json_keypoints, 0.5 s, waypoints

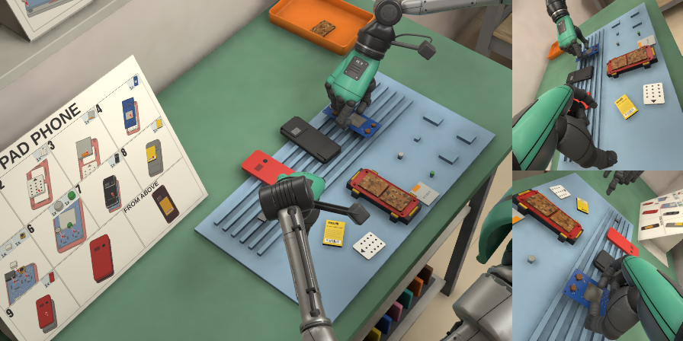R 510 -90 33, -1 0 -100, 0 100 0, 13, tips 17 27 107, 17 65 108, 6 45 62, -10 43 56, -22 42 50. L 406 192 89, 0 0 -100, -42 91 0, 52, tips 15 -1 124, 15 -92 125, 7 -44 74, -10 -40 66, -21 -39 60. Base. Camera -29 835 1180, 41 -48 -78, -77 -64 -1
{"right": {"points": [511.8, -89.5, 152.5, 510.4, -106.4, 32.6, 510.4, -73.0, 32.5], "thumb": [17.4, 27.0, 106.9], "index": [17.4, 65.3, 108.5], "middle": [6.3, 45.4, 62.4], "ring": [-10.1, 43.4, 55.6], "little": [-21.9, 41.6, 50.4]}, "left": {"points": [406.3, 191.7, 209.2, 391.4, 224.6, 89.2, 421.3, 159.2, 89.1], "thumb": [15.3, -1.2, 124.0], "index": [15.2, -92.3, 125.1], "middle": [6.6, -43.9, 74.3], "ring": [-9.8, -40.4, 65.9], "little": [-21.2, -39.2, 59.6]}, "base": [0.0, 0.0, 0.000]}

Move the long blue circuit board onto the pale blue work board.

{"right": {"points": [510.8, -90.2, 135.5, 510.3, -106.9, 15.4, 510.2, -72.8, 15.5], "thumb": [17.4, 26.0, 106.9], "index": [17.5, 66.4, 108.5], "middle": [6.3, 44.6, 63.2], "ring": [-10.2, 43.7, 55.5], "little": [-21.1, 40.8, 51.1]}, "left": {"points": [406.1, 191.9, 209.2, 391.1, 224.9, 89.3, 421.1, 159.2, 89.2], "thumb": [15.4, -1.2, 124.4], "index": [15.3, -91.9, 125.1], "middle": [6.6, -43.9, 73.6], "ring": [-9.8, -40.3, 65.8], "little": [-21.0, -39.2, 59.6]}, "base": [-0.1, -0.1, 0.000]}
